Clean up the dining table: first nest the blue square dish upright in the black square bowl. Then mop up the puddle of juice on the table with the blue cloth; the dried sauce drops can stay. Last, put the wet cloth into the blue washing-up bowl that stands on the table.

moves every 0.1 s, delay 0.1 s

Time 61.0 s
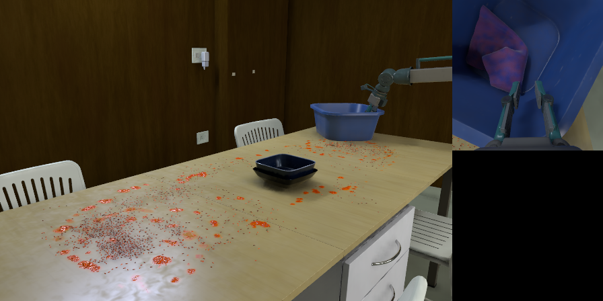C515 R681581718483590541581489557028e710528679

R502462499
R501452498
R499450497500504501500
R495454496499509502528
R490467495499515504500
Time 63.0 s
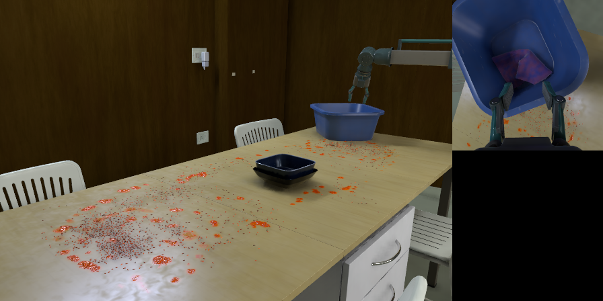C515 R661558710502592540592514464056e682507674

R482500493498524506500
R482500493497524506500
R483500494497524506500
R483500494497523507500
R483500493498523506500
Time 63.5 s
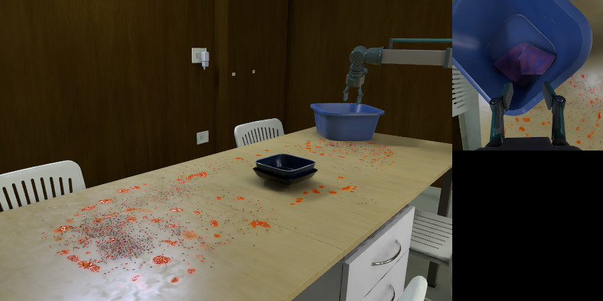C515 R654558707507593535573519434056e673506674

R482500493498523506500
R482500493498524506500
R482500493498524506500
R482500493498524506500
R483500493497524506500
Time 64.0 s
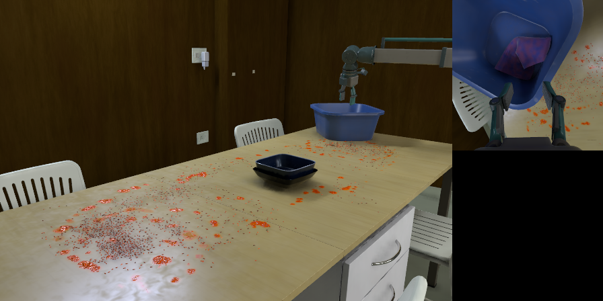C515 R647558705509595530546523414056e664505675

R483500493497524506500
R483500493498524506500
R482500493498524506500
R482500493498523506500
R482500493498523507500
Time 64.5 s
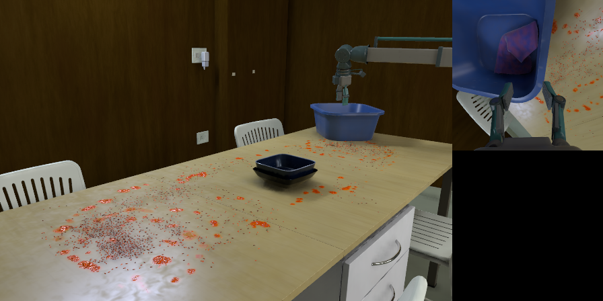C515 R640558702510597523512522403056e657504676

R482500493497523507500
R483501493497524506500
R483503494497524506500
R485508494498523506500
R488511495498522506500
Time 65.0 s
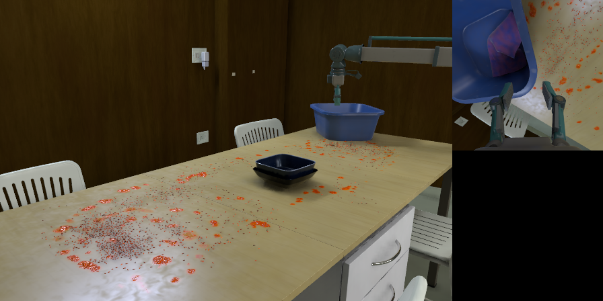C515 R633559699508598517478518404056e651503677

R492514497498518505500
R496513499499513503500
R498510499499508502500
hold
hold
